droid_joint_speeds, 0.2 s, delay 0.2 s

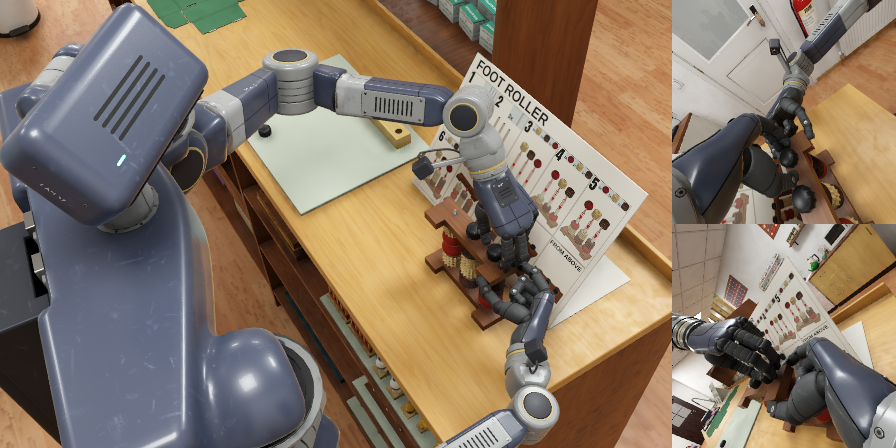R joints 39 17 -51 71 110 -52 -11, 512 1 996, -13 99 0, 99 13 0, 33, tips 15 13 124, 15 78 125, 6 45 63, -10 43 56, -22 42 51. L joints 29 73 -82 75 96 -66 -45, 520 30 1021, 0 1 -100, -10 100 1, 36, tips 15 -22 124, 24 -73 125, 6 -72 125, -10 -41 61, -22 -40 57. Torso joints 679. Base. Camera 90 -535 1972, 18 60 -78, 91 -40 -10

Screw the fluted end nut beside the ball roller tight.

[0.00, 0.00, 0.00, 0.00, 0.00, 0.00, 0.00, 0.81, 0.000, 0.000, 0.000, 0.000, 0.000, 0.000, 0.000, 0.000, 0.000, 0.000, 0.000, 0.000, 0.000, 0.000, 0.000, 0.02, 0.00, -0.19, 0.57, -1.48, -0.05, 2.52, 0.62, 0.000, 0.000, 0.000, 0.000, 0.000, 0.000, 0.000, 0.000, 0.000, 0.000, -0.001, 0.005, 0.000, 0.000, 0.000, 0.000, 0.000, 0.000, 0.00]
